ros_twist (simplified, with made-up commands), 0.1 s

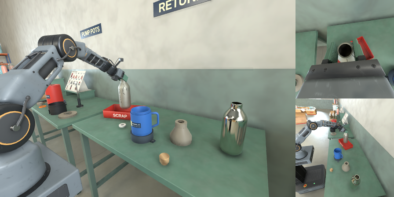R 748 224 291, 83 -3 -56, -4 -100 0, 42. Camera 21 -468 399, 80 54 -26, 55 -84 -4

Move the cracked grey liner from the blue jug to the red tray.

twist: {linear: {x: 0.009, y: 0.029, z: -0.129}, angular: {x: -0.01, y: -0.01, z: 0.08}}
gripper: {position: 0.037}
